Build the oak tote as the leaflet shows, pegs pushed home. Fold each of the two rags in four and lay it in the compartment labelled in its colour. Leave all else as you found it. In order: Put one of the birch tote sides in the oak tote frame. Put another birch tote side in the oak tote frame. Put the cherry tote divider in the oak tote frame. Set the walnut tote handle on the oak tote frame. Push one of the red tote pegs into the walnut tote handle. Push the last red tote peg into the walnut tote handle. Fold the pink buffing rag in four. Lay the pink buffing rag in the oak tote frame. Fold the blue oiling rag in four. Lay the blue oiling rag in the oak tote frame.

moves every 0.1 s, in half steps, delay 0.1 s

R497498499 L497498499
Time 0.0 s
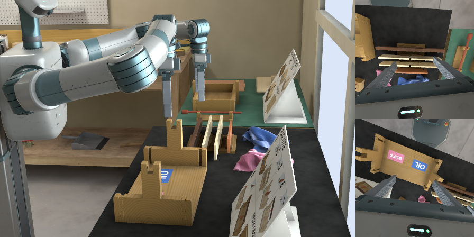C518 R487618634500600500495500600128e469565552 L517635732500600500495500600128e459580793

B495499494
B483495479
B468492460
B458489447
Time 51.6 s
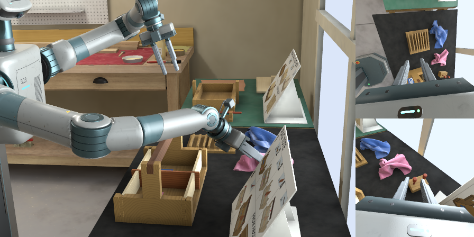C518 R559655617565565540553500415040e441606547 L490606717531595495594469484038e439571794

hold
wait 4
R496496498 L496498498
L497498495
hold
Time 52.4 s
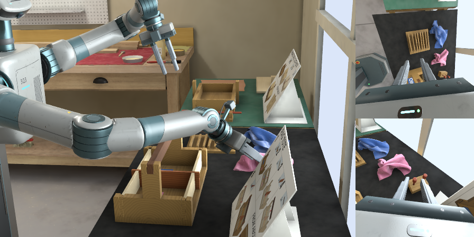C518 R559656617565564540552500415040e441607547 L490606717531595496594469484038e439571793

L497498495
hold
hold
hold
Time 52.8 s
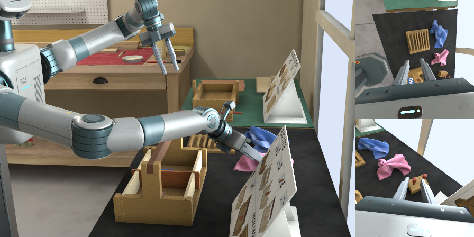C518 R559656617565564540552500415040e441607547 L490606716531595496594469484038e440571793

R501502502
R506510503
R514522508
R520532511501500502500
R524534514
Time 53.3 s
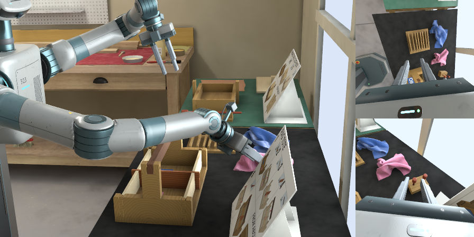C518 R561658618565564540552500415040e442608548 L490606716531595496594469484038e440571793

R522530515
R517520509
R510510506
hold
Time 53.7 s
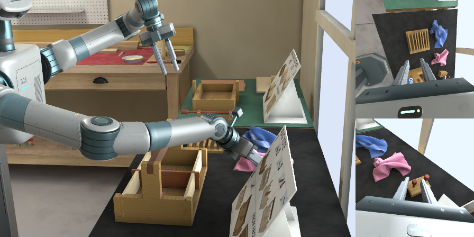C518 R565663620565565540553501415040e445611555 L490606716531595496594469484038e440571793

hold
hold
R497498499500500500460
hold
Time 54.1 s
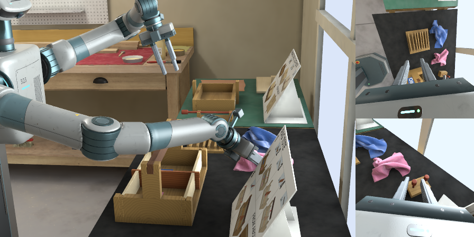C518 R565664620565565540553500415031e445611555 L490606716531595496594469484038e440571793

hold
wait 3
R496492500
R496484500
R497468499
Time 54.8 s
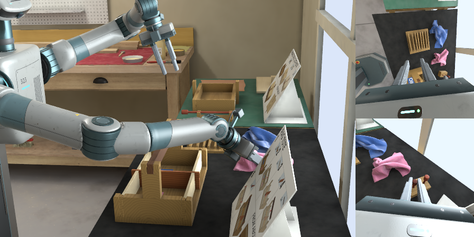C518 R565663620565565540553501415017e445611555 L490606716531595496594469484038e440571793

R496452500499498498500
R489434504496494498500
R474420510489490497500
R450416522479478496500
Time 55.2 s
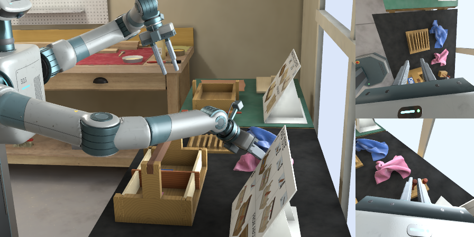C518 R564654621564565541555498416017e445606553 L490606716531595496594469484038e440571793

R425418534467468494500
R398432547451454491500
R378444556441444490500
R365454561436438488500
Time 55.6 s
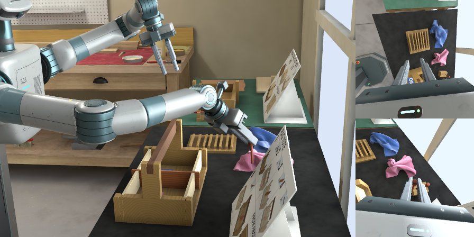C518 R553643626560570539568481429017e444598550 L490606716531595495594469484038e440571793

R361458563432434490500
R359458564431434489500e503412517
R359458564431434489500e504406528
R359458564431434489500e504400539
